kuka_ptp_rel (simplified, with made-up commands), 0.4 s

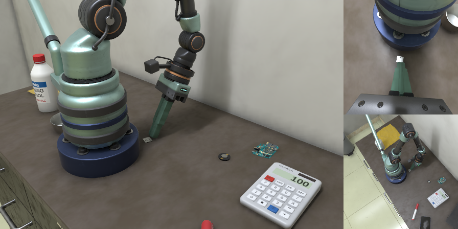R joints 5 25 146 35 -3, 134 -11 878, -44 4 -89, 4 100 2, 0. Camera -177 -571 1262, 48 74 -47, 83 -55 -2

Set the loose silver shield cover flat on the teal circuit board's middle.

PTP_REL {A1 0.38, A2 -1.30, A3 0.26, A4 2.39, A5 0.87}
GRIP(31.0)
